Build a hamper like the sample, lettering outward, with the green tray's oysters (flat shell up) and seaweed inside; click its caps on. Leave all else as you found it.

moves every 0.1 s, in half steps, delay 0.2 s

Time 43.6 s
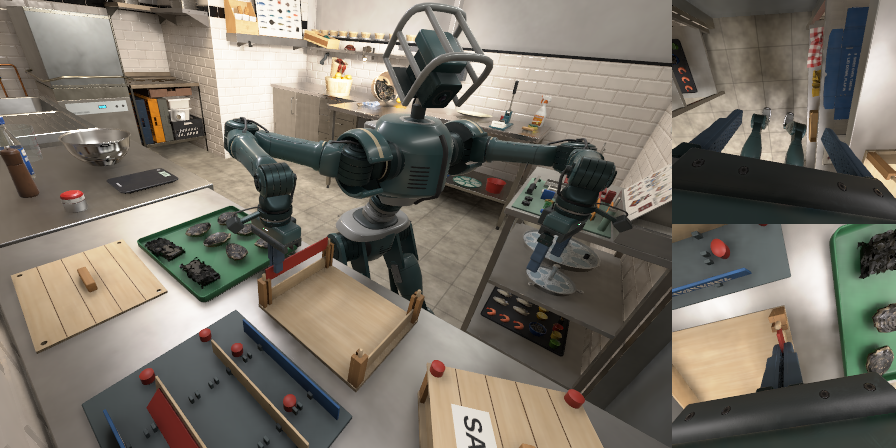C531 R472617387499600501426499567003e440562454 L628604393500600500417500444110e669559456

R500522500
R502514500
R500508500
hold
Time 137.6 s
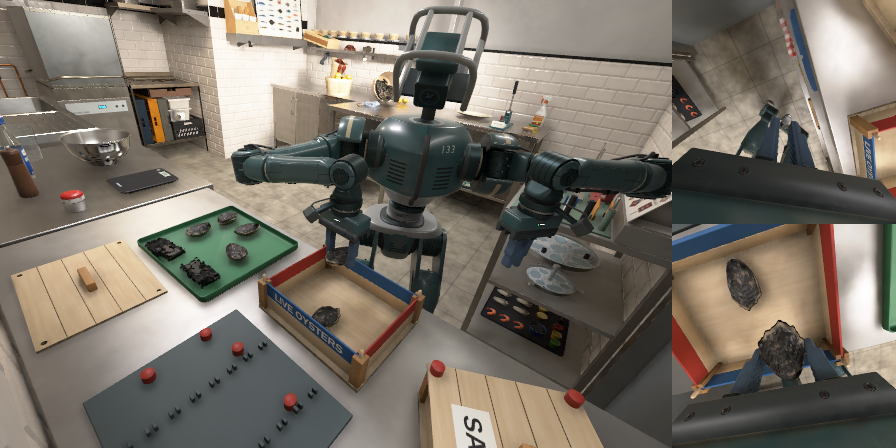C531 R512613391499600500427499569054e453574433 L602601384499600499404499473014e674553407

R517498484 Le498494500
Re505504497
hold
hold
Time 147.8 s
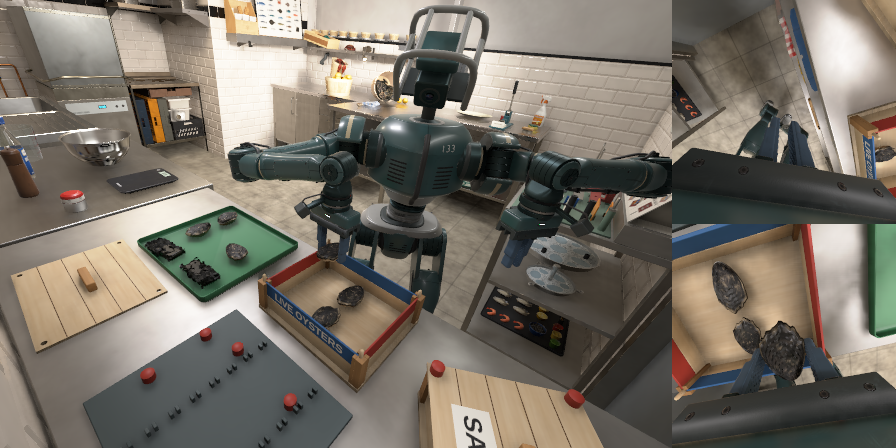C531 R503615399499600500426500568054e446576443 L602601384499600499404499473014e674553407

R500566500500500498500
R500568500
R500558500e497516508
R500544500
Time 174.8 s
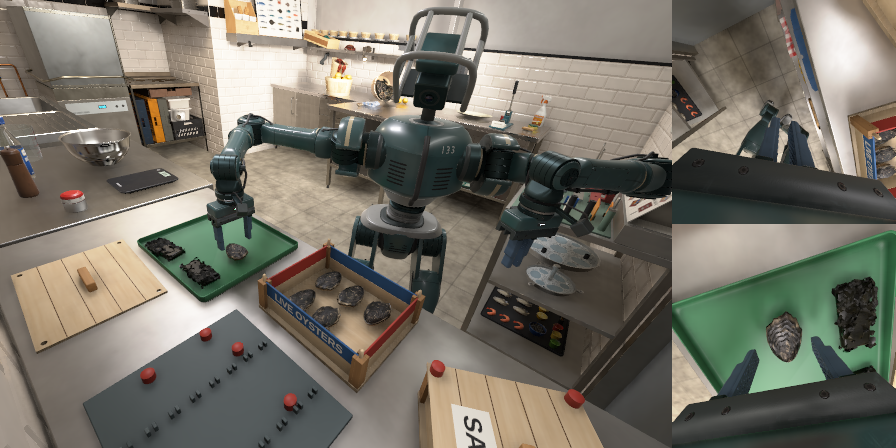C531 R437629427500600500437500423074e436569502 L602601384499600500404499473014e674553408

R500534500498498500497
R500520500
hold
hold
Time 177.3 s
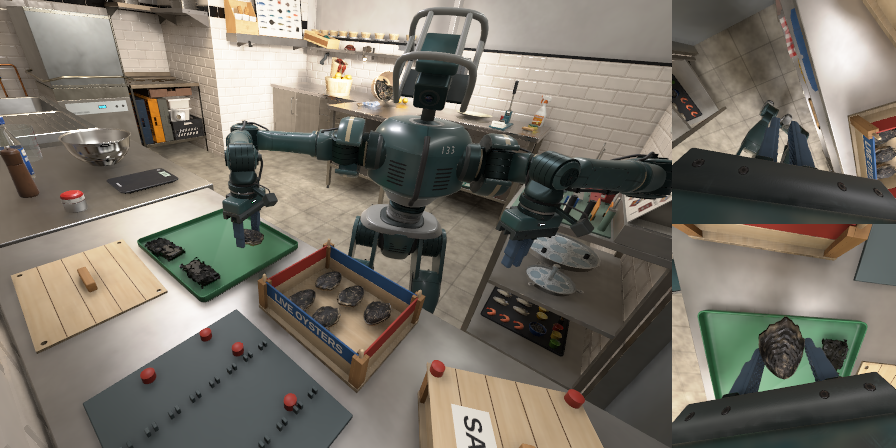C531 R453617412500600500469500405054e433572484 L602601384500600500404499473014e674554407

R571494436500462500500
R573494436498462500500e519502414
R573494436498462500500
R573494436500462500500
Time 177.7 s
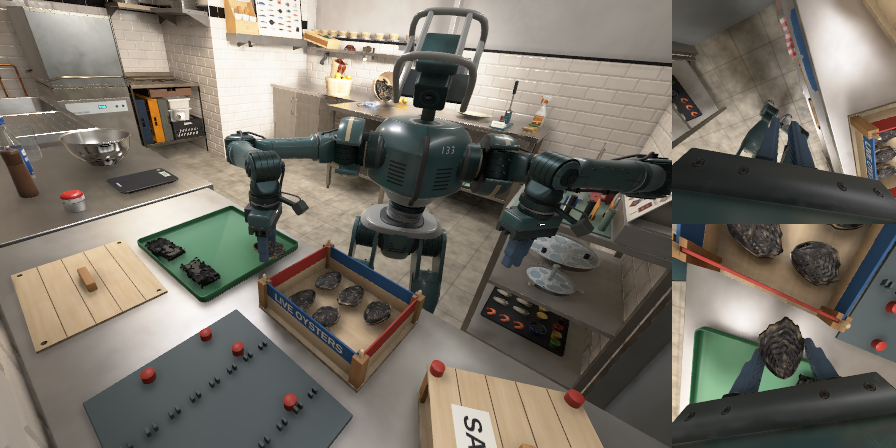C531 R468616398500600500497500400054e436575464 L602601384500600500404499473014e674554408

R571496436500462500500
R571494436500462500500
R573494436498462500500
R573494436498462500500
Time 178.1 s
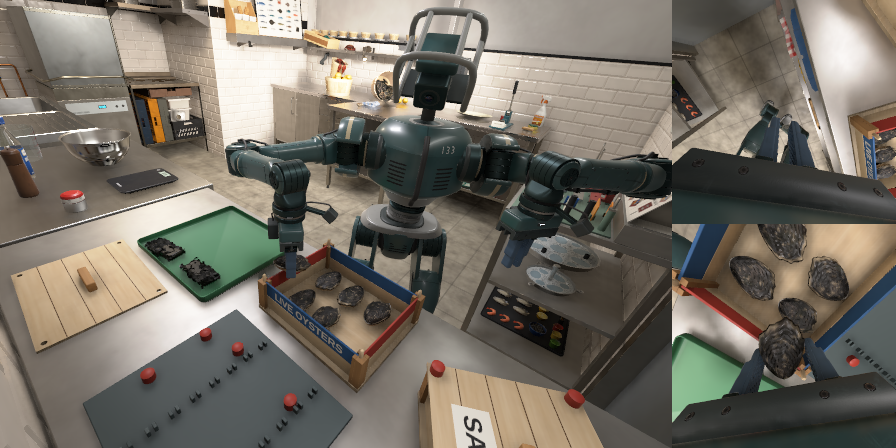C531 R483615384500600501525501403054e444575446 L602601384500600500404499473014e674554407

R573494436498462500500
R573494436500462500500
R571494436500462502500
R571494436498462502500
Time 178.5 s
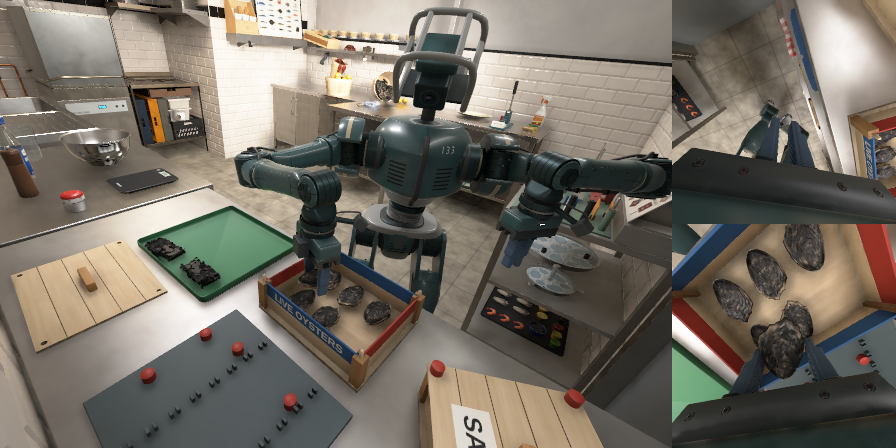C531 R499614370500600501551500414054e456574430 L602601384500600500404499473014e674554408

R566494441498464500500
R552496453498472500500
R535496469498482500500
R517498484
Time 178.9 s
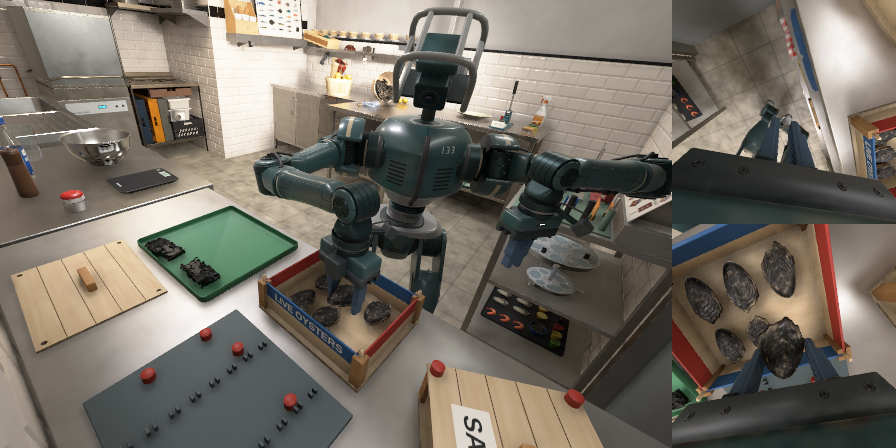C531 R512612358500600500571501430054e470572419 L602601384500600500404499473014e674554407

R505498495500498500500
R500500500
hold
hold
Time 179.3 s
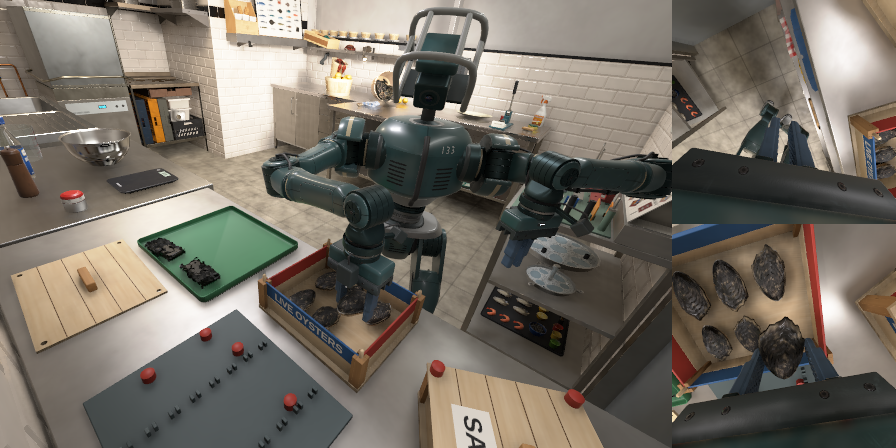C531 R514612356499600500574500432054e473572417 L602601384500600500404499473014e674554408

hold
R502512502
R504526503500498498500
R504546503
R502560502
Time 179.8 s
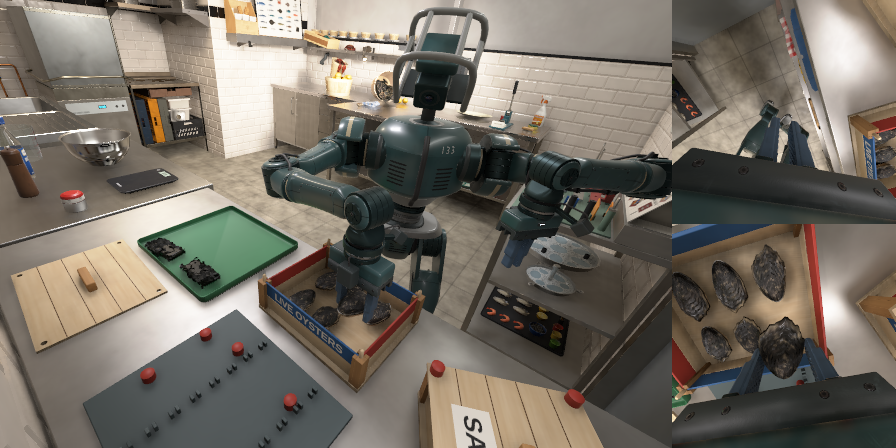C531 R514615356500600500574500433054e473573417 L602601384499600500404499473014e674554408

R502568502
R502566500
R502558500
R500546500
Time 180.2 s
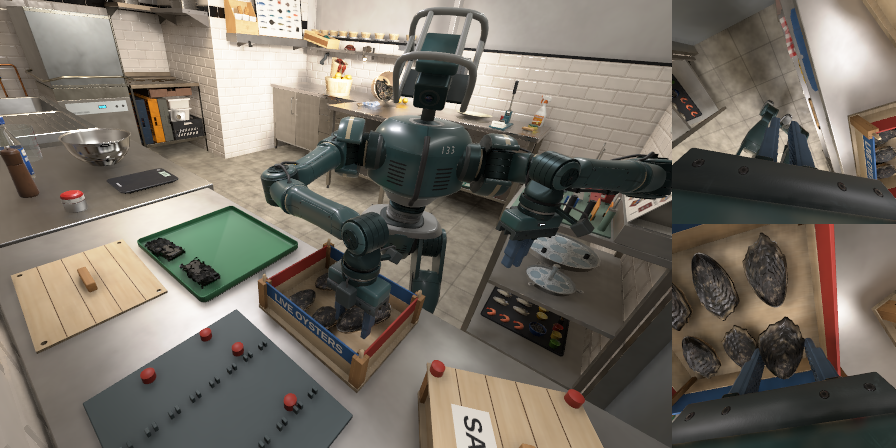C531 R515628357500600500574500433054e472580418 L602601384500600500404499473014e674554408

R500532500
R500520500
R500510500
hold
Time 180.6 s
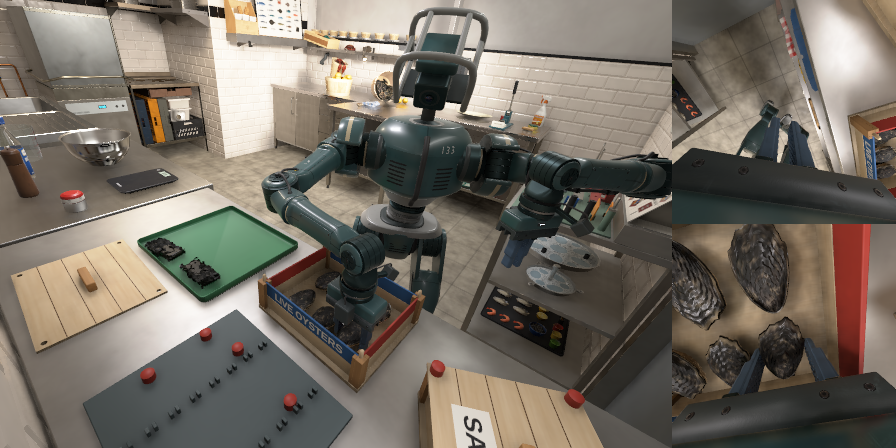C531 R515636357500600500574500433054e472583418 L602601384500600500404499473014e674554408

hold
R500502500500500500510
R500502500500500500508
hold
hold
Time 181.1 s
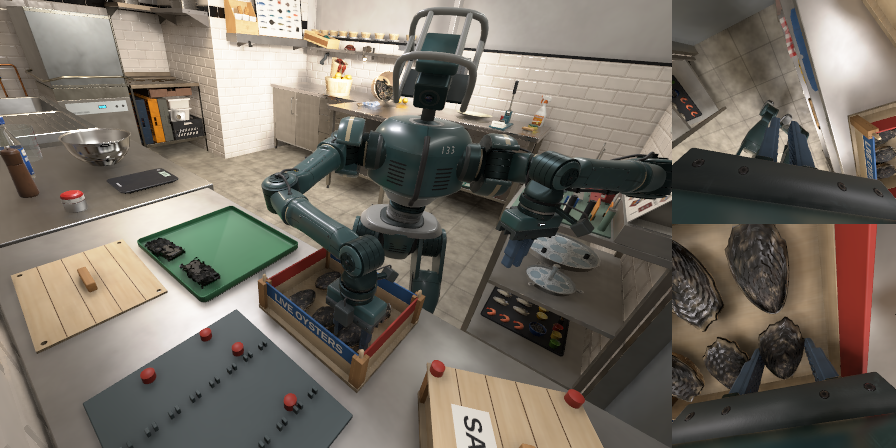C531 R515637357500600500574500433062e472583419 L602601384500600500404499473014e674554408

hold
hold
R500482500
R500460500
R498436500
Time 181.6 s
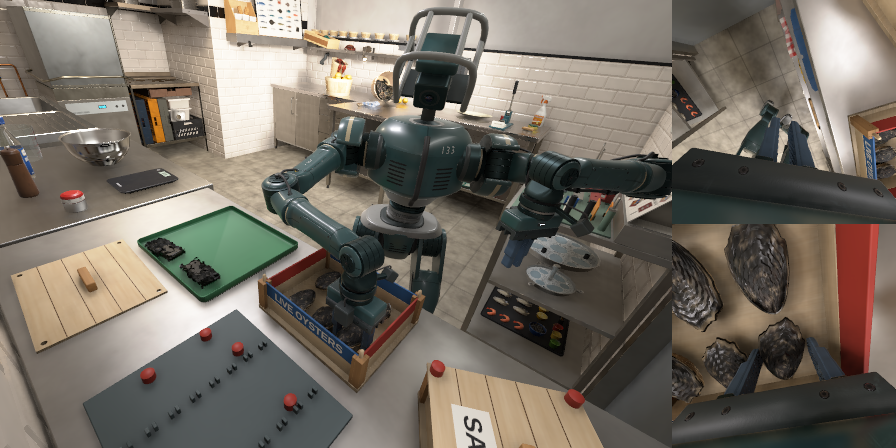C531 R515636357500600500574500433062e472583418 L602601384500600500404499473014e674554408

R493424503500504500503
R469432518500520500500
R441452531500538500504
R416476544502554500500
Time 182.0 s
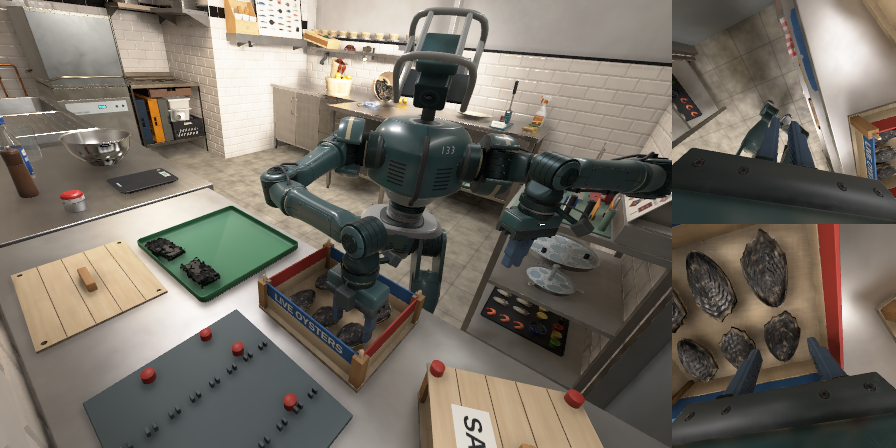C531 R514623357500600500572500431065e469576419 L602601384499600500404499473014e674554408

R406492548502560500504
R403500552500562500500
R403500552500564500504
R401502552502564500500
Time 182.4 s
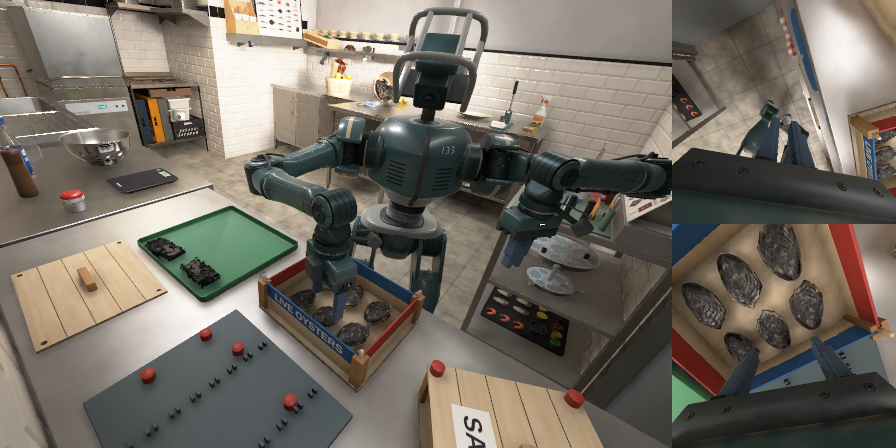C531 R496618367500600500540500409073e455576431 L602601384499600500404499473014e674554408

R401500550502564498503
R403500550500564498500
R403500550500562500504
R403500550500562500500
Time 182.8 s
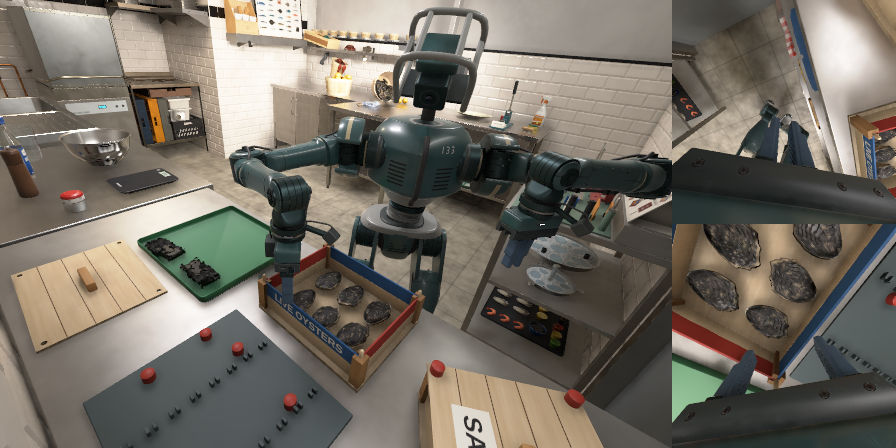C531 R475618378500600500494500400080e443576447 L602601384499600500404499473014e674554408

R401500550502562500504
R401502552502564500500
R403500552500564500504
R403500550500562500500
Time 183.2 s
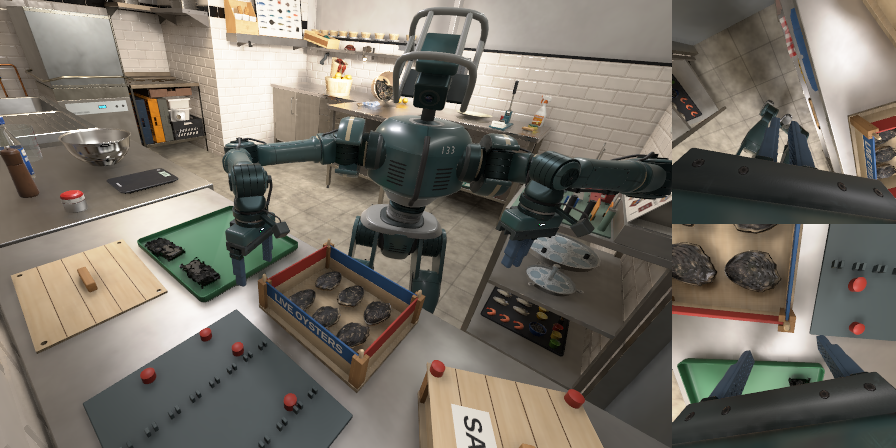C531 R455618389500600500450500413088e437576463 L602601384499600500404499473014e674554408

R401500550500562500504
R401500550500562500500
R401500550500562500504
R401500550500562500500
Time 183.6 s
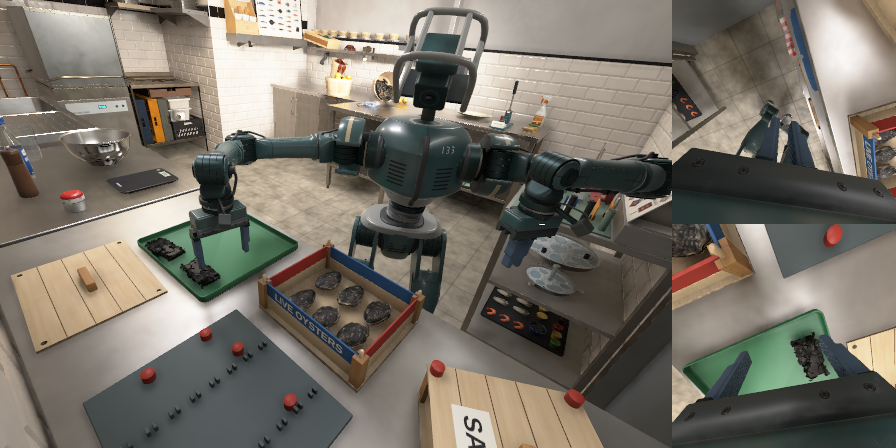C531 R434618401500600500416500445096e434574476 L602601384499600500404499473014e674554408

R401500550500564500503
R403500552500564500500
R403500552502562500504
R401500550502562500500
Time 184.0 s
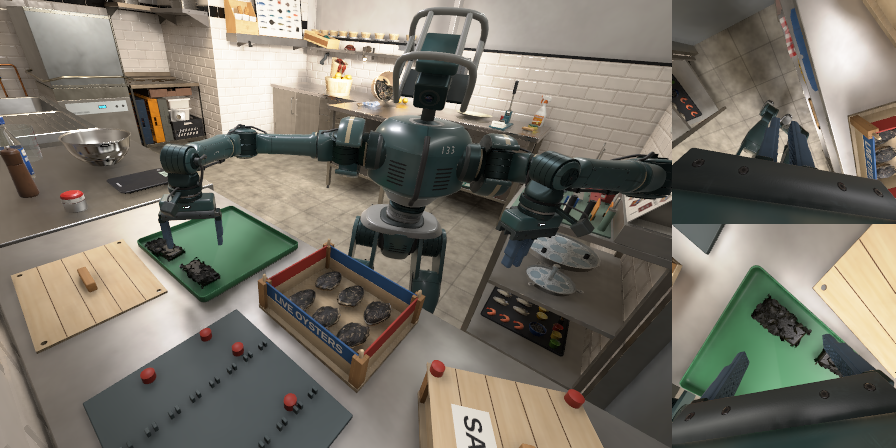C531 R414618412500600499401500489103e434573485 L602601384499600500404499473014e674554408

R404502548500562502503
R417510542500554502500
R434520534500542500500
R461530518500524500500
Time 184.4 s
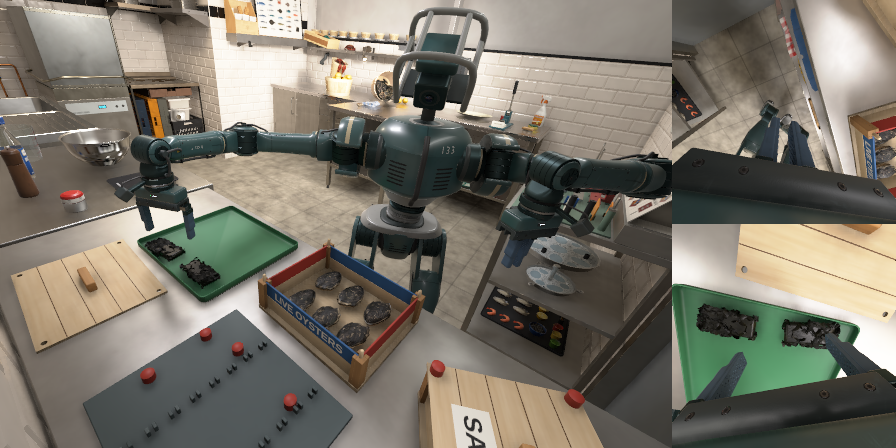C531 R394618423500600500406500534110e434573486 L602601384499600500404499473014e674554408

R485532508
R498520502
hold
hold
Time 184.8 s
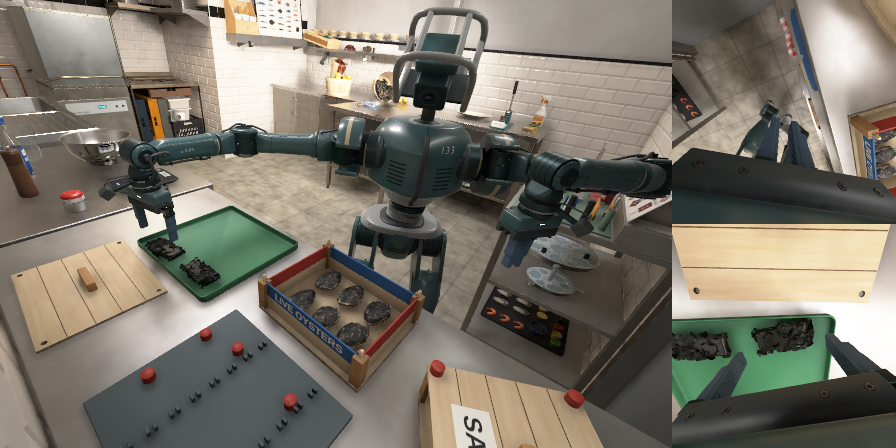C531 R387624427500600500412500548110e434573485 L602601384499600500404499473014e674554408

hold
hold
R504516503
R507534507
R507542507
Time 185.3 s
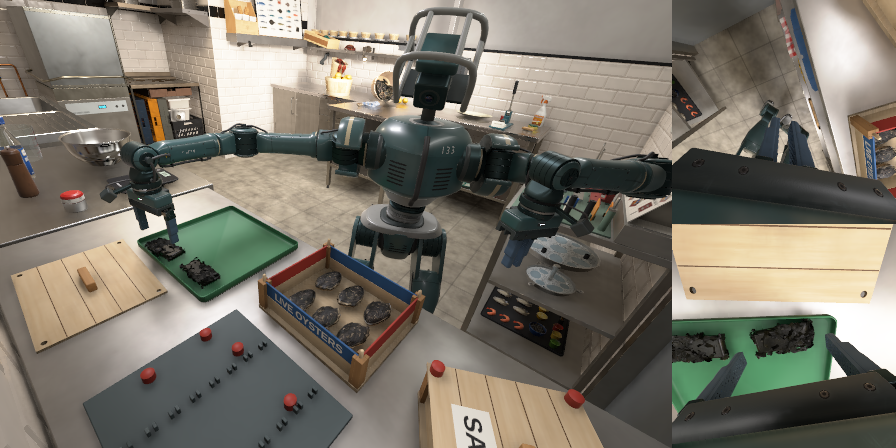C531 R387625427500600500412500547110e434573486 L602601384499600500404499473014e674554408

R503540505
R502536502
R502530502
R502518500
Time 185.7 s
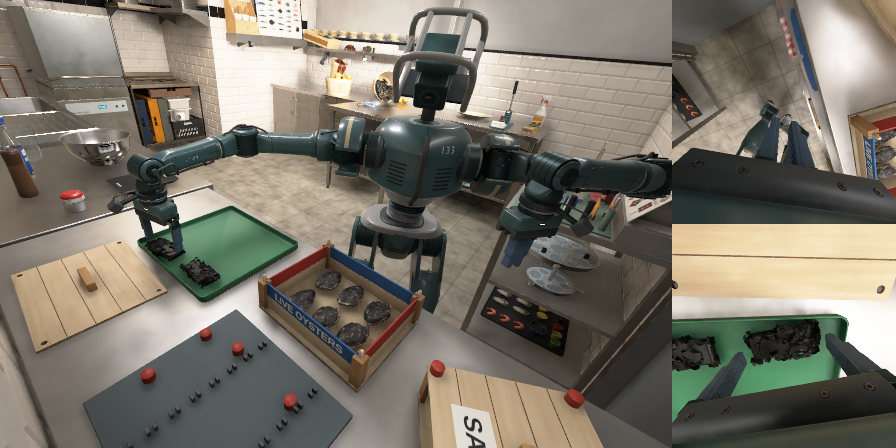C531 R388634428500600500412500547110e434574488 L602601384499600500404499473014e674554408

R500506500500502500500
hold
hold
hold
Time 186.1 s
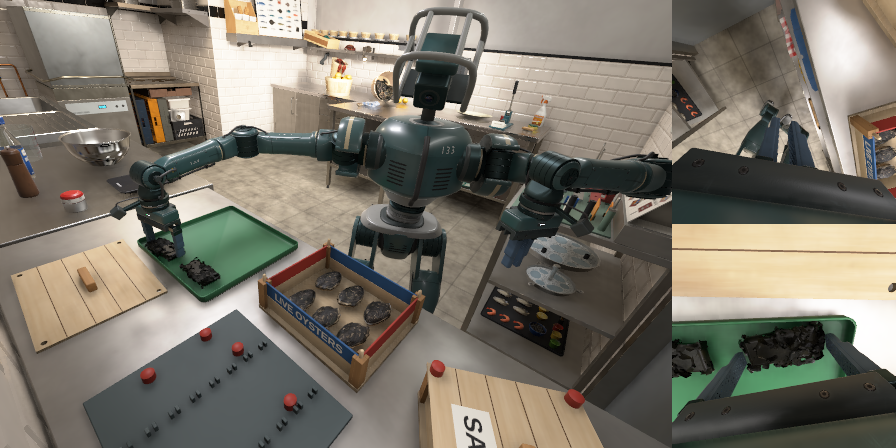C531 R388636428500600500412500548110e434574488 L602601384500600500404499473014e674554408

hold
R500508498
R500516498500500500497
R500514500
hold
R500500500500500500497
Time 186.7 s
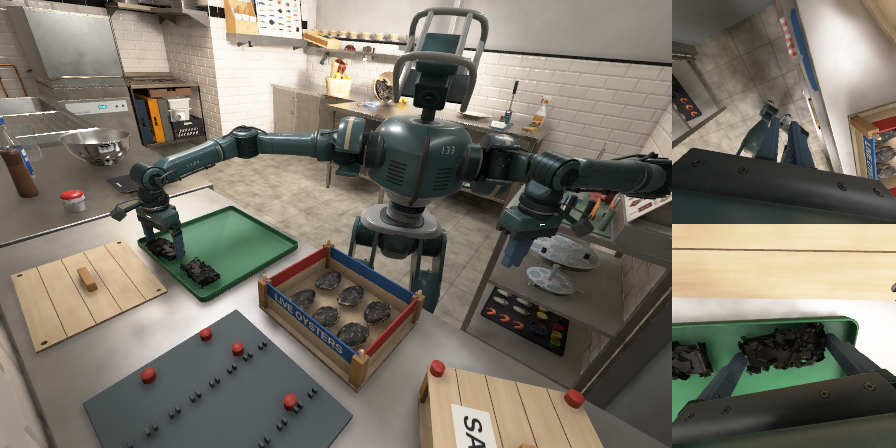C531 R388638428500600500412500548107e434575487 L602601384500600500404499473014e674554408

hold
R500500500500500500497
hold
R500500500500500500497
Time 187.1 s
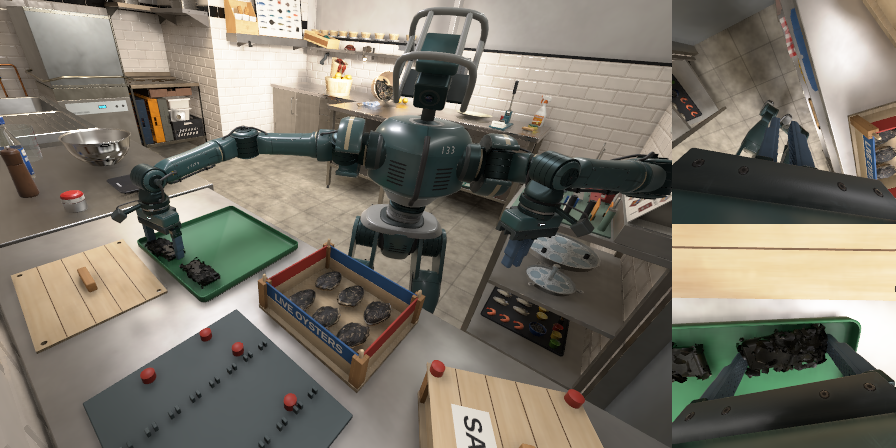C531 R388638428500600500412500548101e434575487 L602601384500600500404499473014e674554408

hold
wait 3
R500482500
R500462500
R502436498
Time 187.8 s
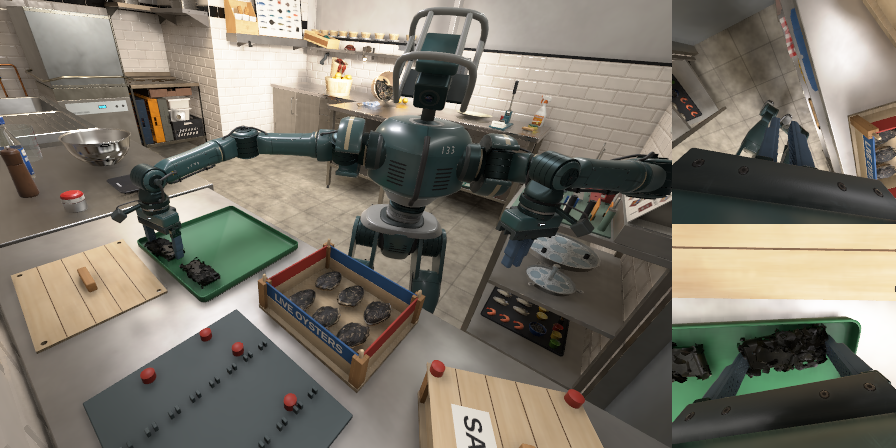C531 R388637428500600500412500548100e434575487 L602601384500600500404499473014e674554408

R509420495
R526416488
R546424479500502500500
R568444468500504500500
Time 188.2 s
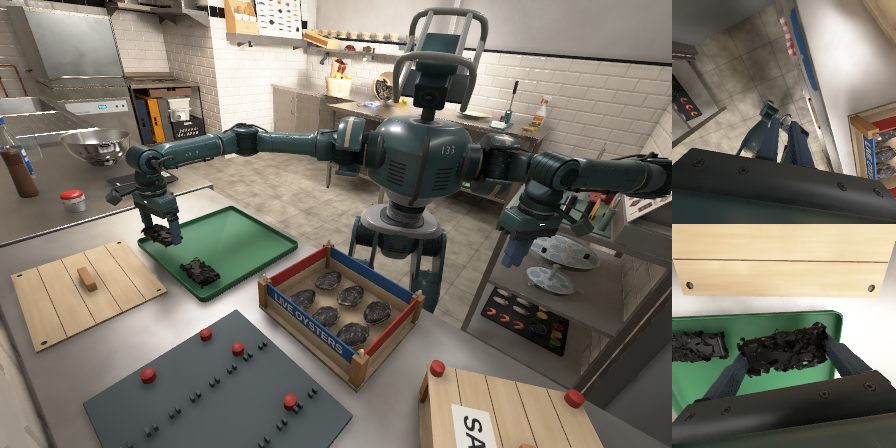C531 R391622427500600500412500548100e434573488 L602601384500600500404499473014e674554408

R586466456500506500500
R596486452500506500500
R601496451500506498500e501496482 Le498500500
R601500451500506498500
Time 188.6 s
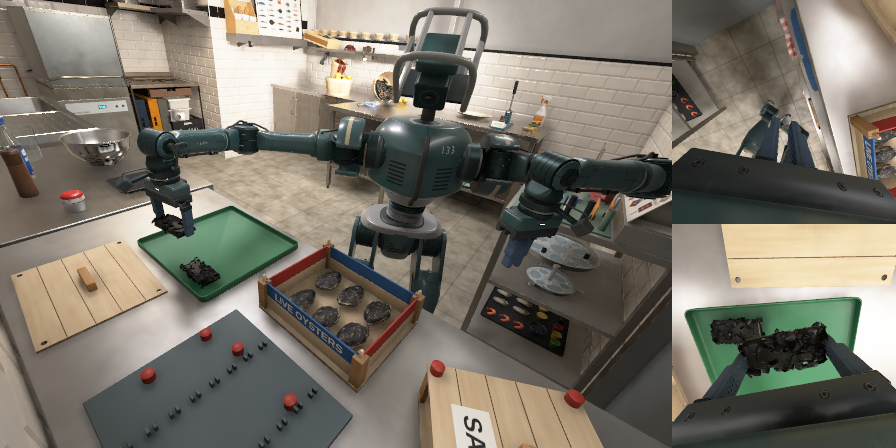C531 R407614418499600500414499551100e434572487 L602601384500600500404499473014e674554407

R601498449500506498500
R601500451500506498500
R601500451500506498500
R600500453500506500500
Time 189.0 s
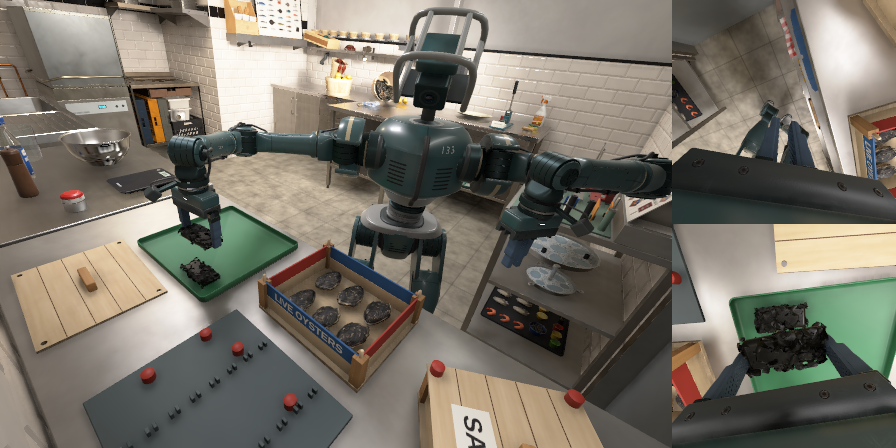C531 R428613407500600500417500555100e434572480 L602601384500600500404499473014e674554407

R598500452500506500500
R599498450500506498500
R599498450500506498500
R599498450498506500500e521500430
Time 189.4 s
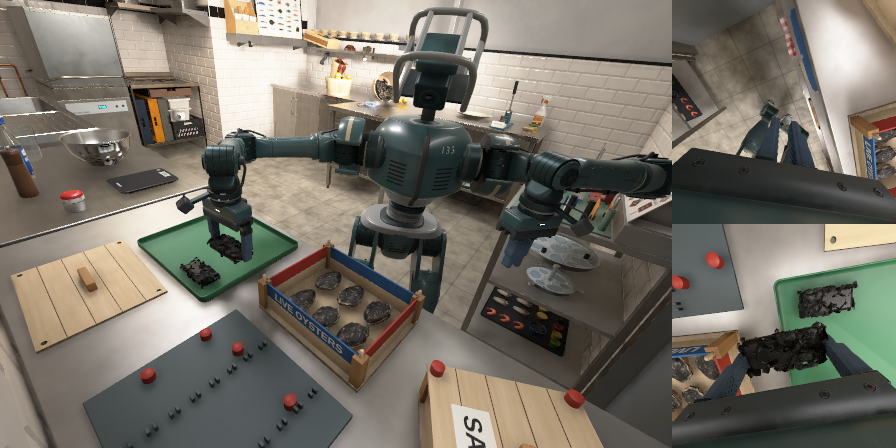C531 R449613396500600500419499559100e435574468 L602601384500600500404499473014e674554407

R599500450498506500500
R601498451500506498500
R599500450500506498500
R599498450500506500500
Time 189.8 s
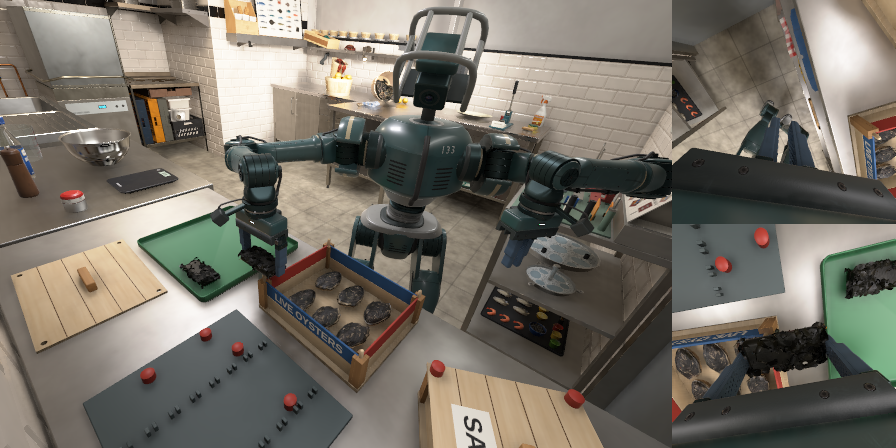C531 R470613385500600500422500562100e441575452 L602601384500600499404499473014e674553407

R598498452500506500500
R594498454
R586500456498504498500
R566500466498504500500
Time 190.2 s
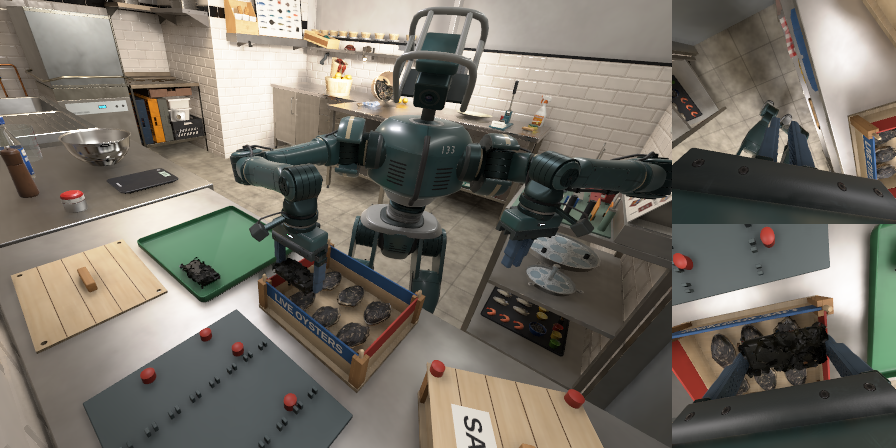C531 R490613374499600501424499565100e451575435 L602601384500600500404499473014e674553407

R544500478500504500500
R522500489
R507500497
hold
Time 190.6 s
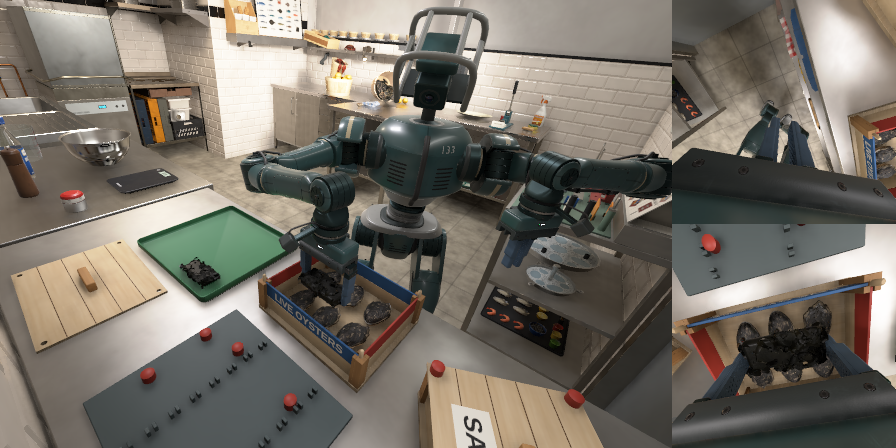C531 R501613369500600501426499567100e458575428 L602601384500600500404499473014e674553407

hold
hold
R500512500
R502528500
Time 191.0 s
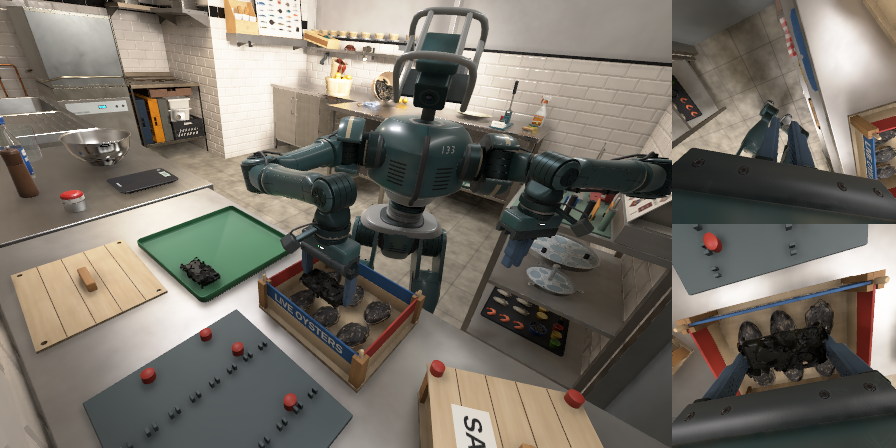C531 R501613369500600500426500567100e458575428 L602601384500600500404499473014e674553407

R502546500
R500556498
R500556498
R500546500
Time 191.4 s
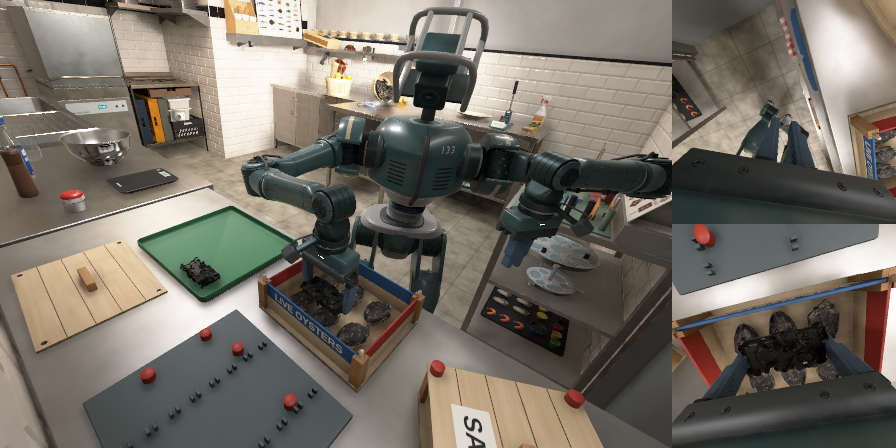C531 R501622369500600500426500567100e458579429 L602601384499600500404499473014e674553407

R500534502
R500522500
R500512500
hold
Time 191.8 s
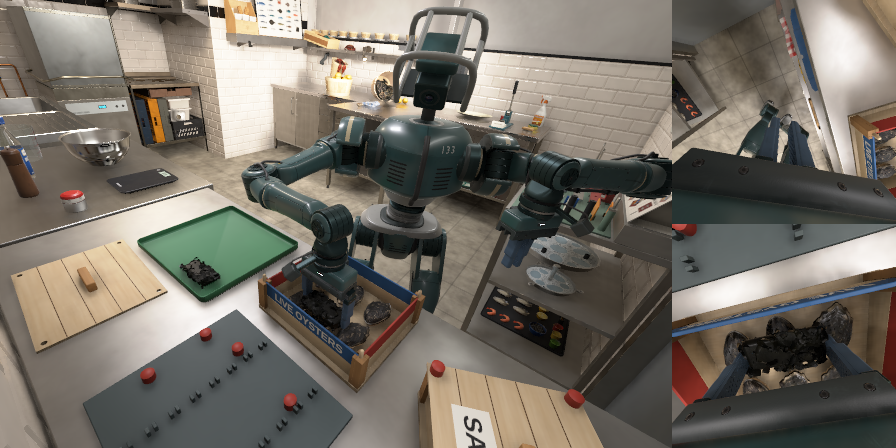C531 R501629369500600500426500567100e458583429 L602601384499600500404499473014e674553408

hold
hold
R500498500500500500508
hold
R500500500
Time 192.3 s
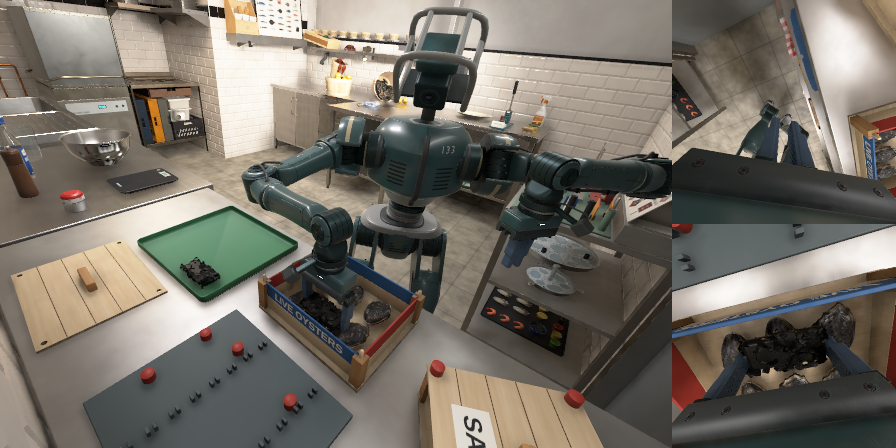C531 R501630369500600500426500567103e458583429 L602601384500600500404499473014e674553407

hold
hold
hold
R500482500
R500462500
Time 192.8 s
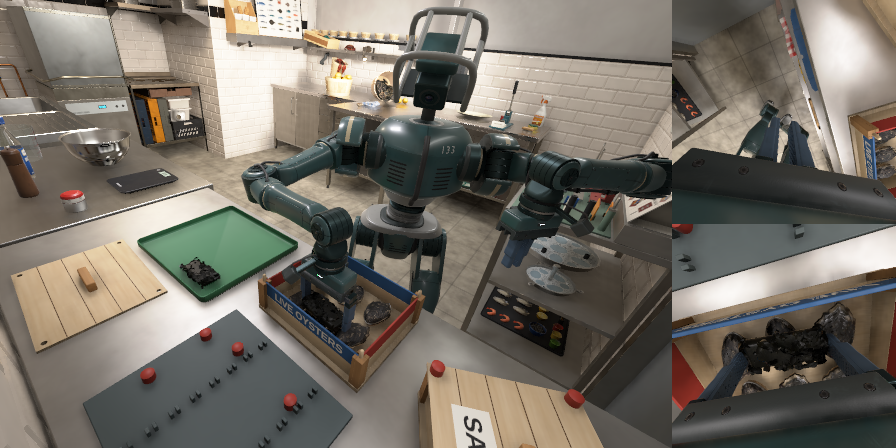C531 R501630369500600500426500567108e458583429 L602601384500600500404499473014e674553407

R493438503500496500500
R483428507500490500497
R455438519500474500500
R426460531500458500497
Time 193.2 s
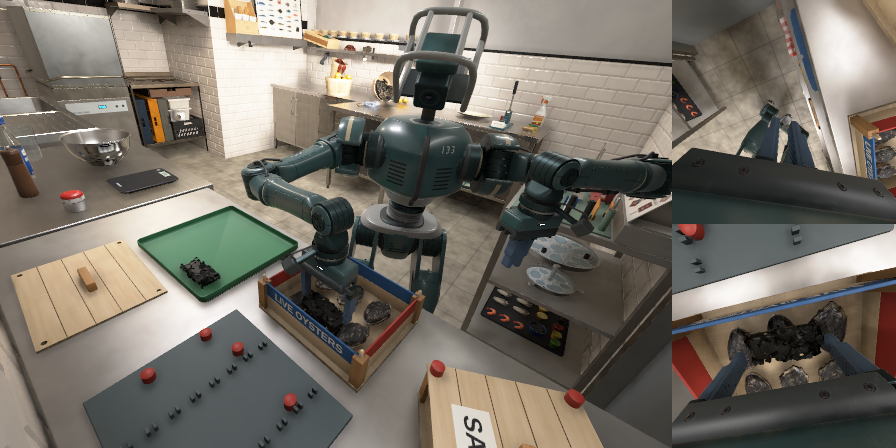C531 R500621369500600500425500566107e457578429 L602601384499600500404499473014e674553407

R405482538500448500500
R399494539500444502497
R399500541500442502500
R399500541500440500497
